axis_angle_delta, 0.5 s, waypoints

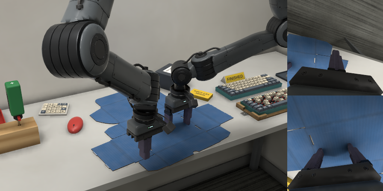R 144 -41 815, 0 0 -100, -4 100 0, 79. L 3 201 871, 0 0 -100, -4 100 0, 0. Base. Camera -701 687 1518, 73 -50 -47, -56 -83 1

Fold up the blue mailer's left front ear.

right position: -2.4 -0.2 -0.8; rotation: -0.99 -0.06 -0.12 0.3; gripper: 7.9
left position: 0.0 0.1 0.0; rotation: -0.73 -0.45 0.51 0.1; gripper: 0.0
base: 0.0 0.0 0.0
